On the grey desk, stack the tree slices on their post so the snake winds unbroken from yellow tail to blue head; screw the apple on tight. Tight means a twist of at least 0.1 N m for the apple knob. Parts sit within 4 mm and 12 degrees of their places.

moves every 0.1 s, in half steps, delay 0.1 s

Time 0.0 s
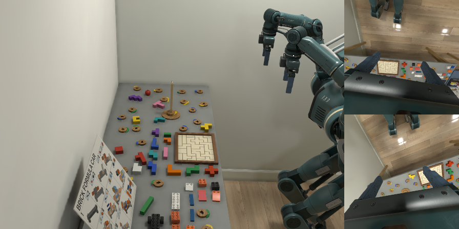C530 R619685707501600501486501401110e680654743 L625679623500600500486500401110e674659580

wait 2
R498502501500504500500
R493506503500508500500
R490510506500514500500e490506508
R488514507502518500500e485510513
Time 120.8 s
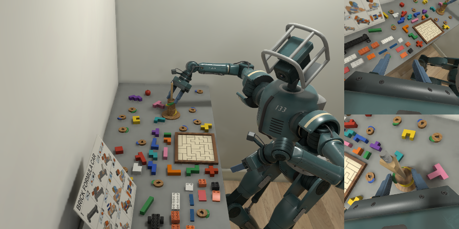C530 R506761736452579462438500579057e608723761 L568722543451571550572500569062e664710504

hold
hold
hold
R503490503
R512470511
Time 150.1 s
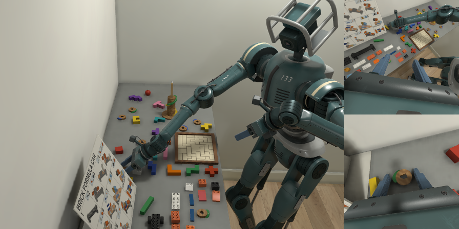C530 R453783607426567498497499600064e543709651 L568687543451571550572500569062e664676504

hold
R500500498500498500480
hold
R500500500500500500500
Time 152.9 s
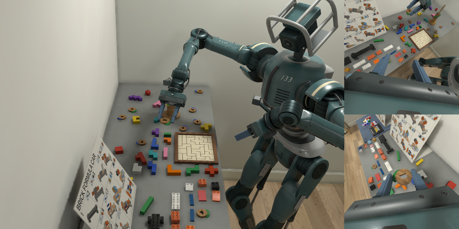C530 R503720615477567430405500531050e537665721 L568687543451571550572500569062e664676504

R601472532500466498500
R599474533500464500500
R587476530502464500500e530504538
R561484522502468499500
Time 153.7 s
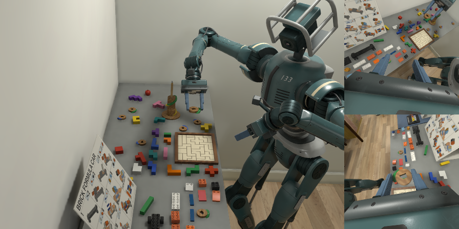C530 R531711624507567426400500491050e548668737 L568687543451571550572500569062e664676504

hold
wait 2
B500498500
B499492500
B499484500
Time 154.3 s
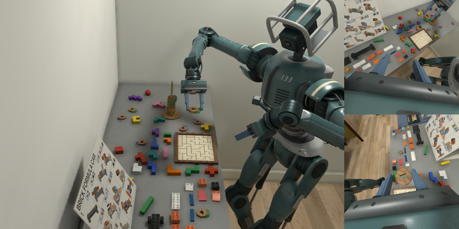C530 R531712625507568427400501491050e548668737 L568688544451571551572500569062e664676504

B498477500
B498472500
B498470500
B498472501
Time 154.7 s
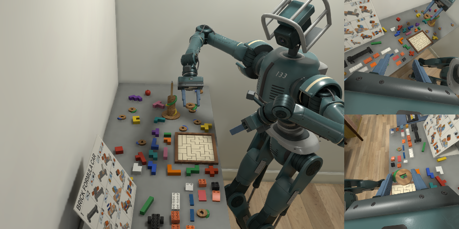C530 R528712635507568427400501491050e545668746 L564687554451571550572500569062e661676513

B498477501
B499483500
B500491500
hold
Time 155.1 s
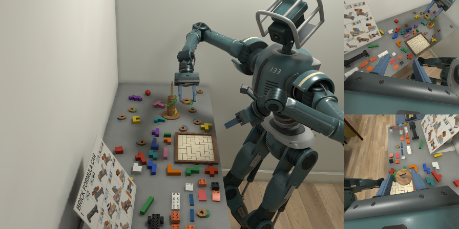C530 R524712644507567426400501491050e541668756 L561687563451571550572500570062e657676523

hold
B500499500
B499497500
B499496500
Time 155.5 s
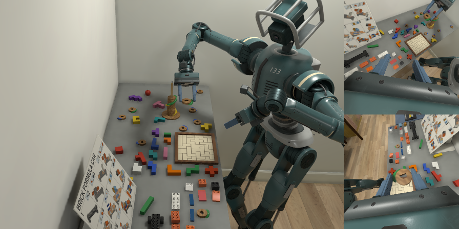C530 R524712643507568427400501491050e540668756 L561688562451571550572500570062e657676523

B500495500
B500494500
B499494500
B499493500
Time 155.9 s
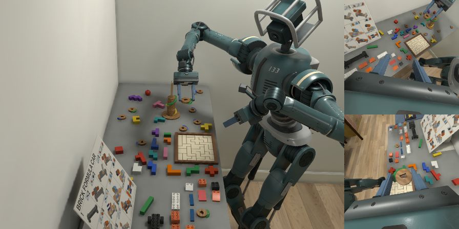C530 R523712646507568427400501491050e540668758 L560688565451571550572500570062e656676525

B500492500
B500492500
B499491500
B499491500
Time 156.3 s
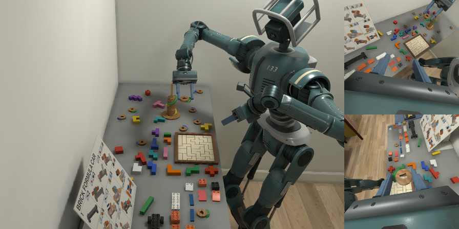C530 R522712649507568427400501491050e538668761 L558688568451571550572500570062e655676528

B499490500
B499490500
B499490500
B500490500
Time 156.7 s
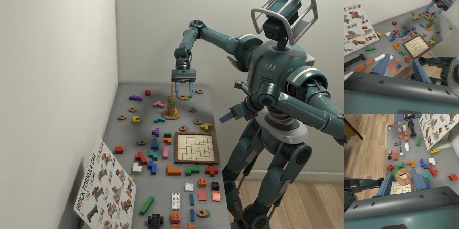C530 R521712653507568427400501491050e537668765 L557688572451571550572500570062e654676533

B500489500
B499489500
B499489500
B499490500
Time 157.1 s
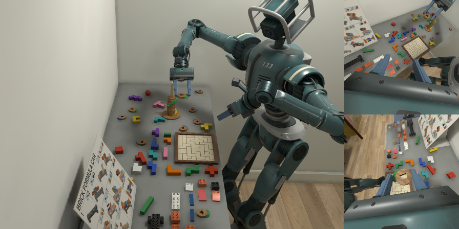C530 R519712658507568427400501491050e535668770 L555688577451571550572500570062e652676537

B499490500
B499490500
B500491500
B500491500
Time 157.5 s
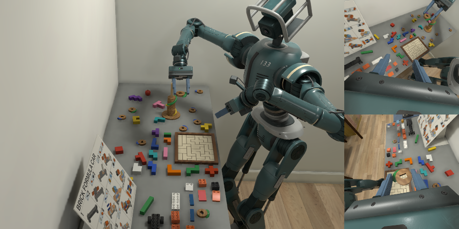C530 R517712662507568427400501491050e534668774 L554687581451571550572500570062e651676541

B499491500
B499492500
B499493500
B500494500
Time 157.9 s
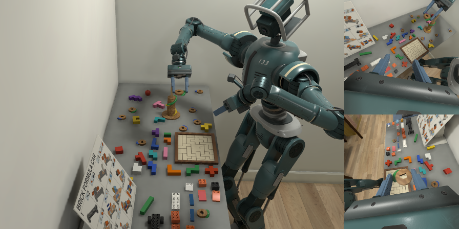C530 R516712665507567427400501491050e532668777 L553687584451571550572500570062e649676545

B500494500
B500495500
B499496500
B499497500
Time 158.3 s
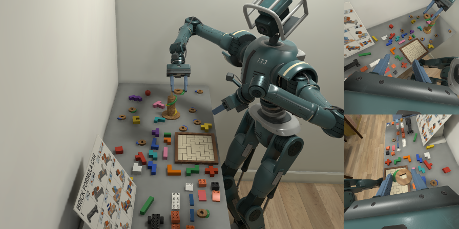C530 R515712667507567427400501491050e531668780 L552687586451571550572500570062e648676547

B500497500
hold
hold
hold
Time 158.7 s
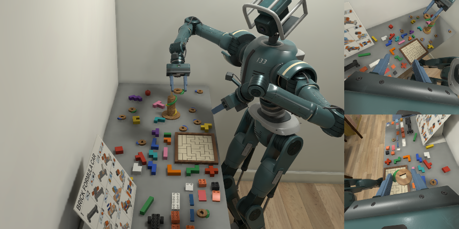C530 R515712668507567427400501491050e531668781 L551687587451571550572500570062e648676548

hold
hold
hold
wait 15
R510494517500500500490
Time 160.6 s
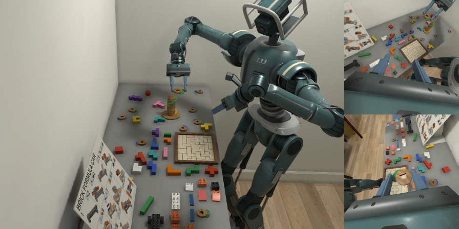C530 R515712668507568427400501491050e531668781 L551687587451571550572500570062e648676548

R522488538
R531484563500502500500
R536482584500504500500
R531486597500500500500
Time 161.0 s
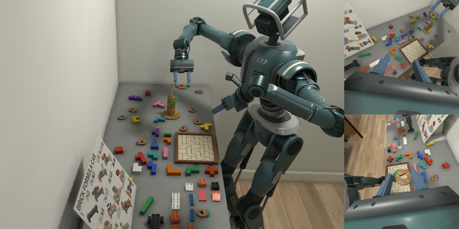C530 R520709678506567426400500493049e538670788 L551688587451571550572500570062e648676548

R520492601500492500500
R506500600500482500500
R493508601500474498500
R483514591500468498500
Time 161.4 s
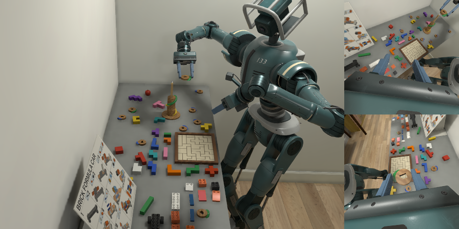C530 R523708700512567427401500484049e559680801 L551687587451571550572500570062e648676548

R476518579502464500500e502506500
R470522569502462500500e479498493
R466522560500462500500
R466522550500464500500
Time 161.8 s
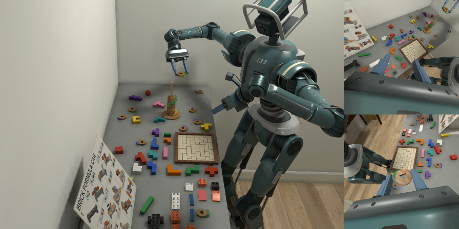C530 R518712717531567432409501459049e561681801 L551688587451571550572500570062e648676548

R467522546502464500500
R468522542502464500500
R467522537500462500500
R468524534500462500500
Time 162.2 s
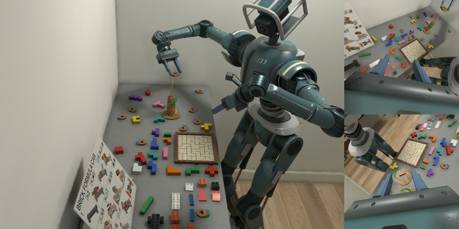C530 R511716727548567443423501436049e551677797 L551687587451571550572500570062e648676548

R468524532502464500500
R469522530502464500500e446478457
R469522528500464502500
R469522526500464502500
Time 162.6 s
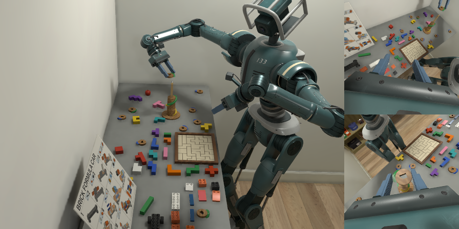C530 R504721734562567459444501417049e539673789 L551687587451571550572500570062e648676548

R474522523500464500500
R477520521500462500500
R479518518502464500500
R489512512502472500500
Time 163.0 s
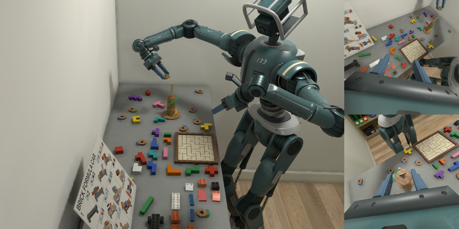C530 R498726739571566477469500405049e529671779 L551688587451571550572500570062e648676548

R497506505500480502500
R501504502500488502500
hold
hold
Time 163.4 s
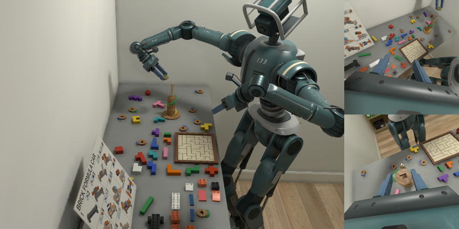C530 R498727740573567487482501402049e525672774 L551687587451571550572500570062e648676548

hold
R521500497500502500504
R543500493
R549500493
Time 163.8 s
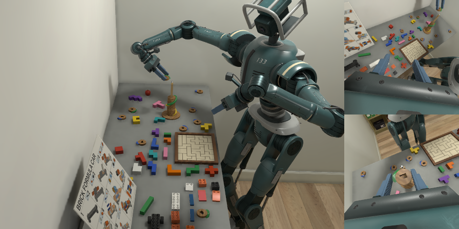C530 R501727740573567487481501402050e526672776 L551688587451571550572500570062e648676548

R541504493
R528512494
R513518497
R504520499
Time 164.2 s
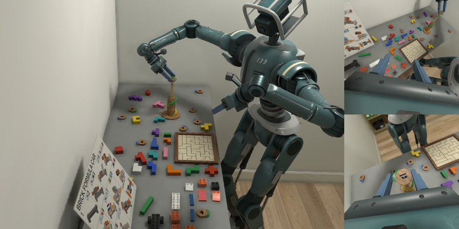C530 R508729738573567486481501402050e531673782 L551687587451571550572500570062e648676548

R500522500
R500524500
R500524500
R500530500e494502492
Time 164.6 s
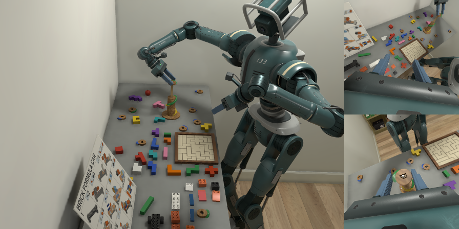C530 R509734738573567486481501402050e531674781 L551687587451571550572500570062e648676548

R500540500e490504490
R500556500e485510484
R500568500
R500560500
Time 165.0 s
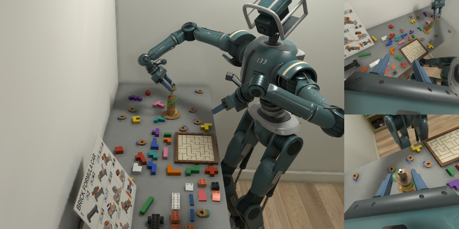C530 R509744738574566486481501402050e529675779 L551687587451571550572500570062e648676548

R500546500
R498530500
R500518500
hold
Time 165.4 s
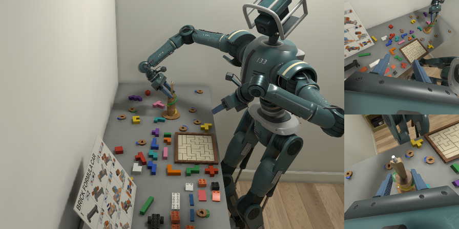C530 R509753738573567486481501402050e526679776 L551687587451571550572500570062e648676548

hold
hold
R500502500500500500516
R498498501
R489484502500508500500
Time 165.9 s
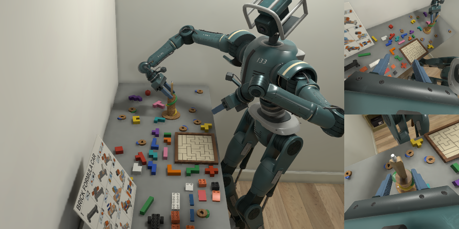C530 R509754738573567486481500402056e526679776 L551688587451571550572500570062e648676548

R481468502500516500500
R477452503500526502500
R474442504501534502489
R475442502502536500500
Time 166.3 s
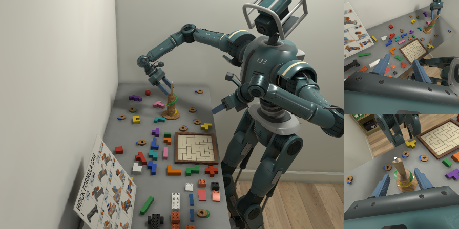C530 R505746739570567476467500406066e528677778 L551688587451571550572500570062e648676548

R477444501500538500500
R482450500500538500500
R482452500500536500500
R482454500502536500500
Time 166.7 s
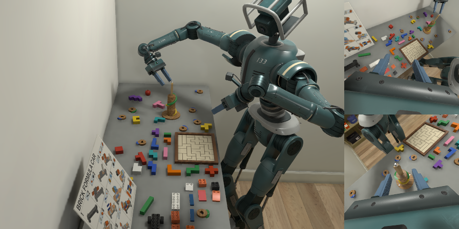C530 R500734739560568458441501419055e534675785 L551687587451571550572500570062e648676548

R482458500501536502500
R482460500500538502500
R482464500500538500500
R484468500502536500500
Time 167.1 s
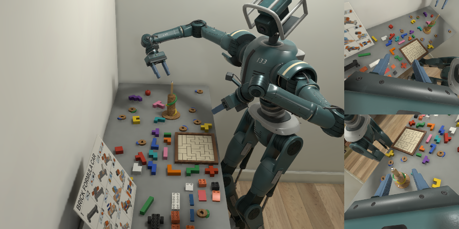C530 R496725739545569443421501439055e541675791 L551687587451571550572500570062e648676548

R482468498502536500500
R482472498502538500500
R482474500500538500500
R481476502500538500500
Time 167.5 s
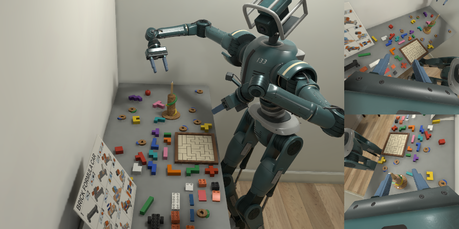C530 R492718739527570434407501463055e548676796 L551687587451571550572500570062e648676548

R480478499502538500500
R480482499502536500500
R480486499502536500500
R479488501502538500500
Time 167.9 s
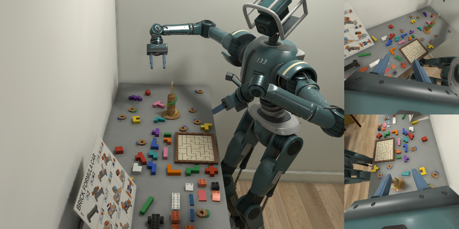C530 R487714739507571430400501491055e554678799 L551687587451571550572500570062e648676548

R479490501502538500500e524518510 Le500500498
R479494501502536500500
R479496501500536500500
R479500501500538500500
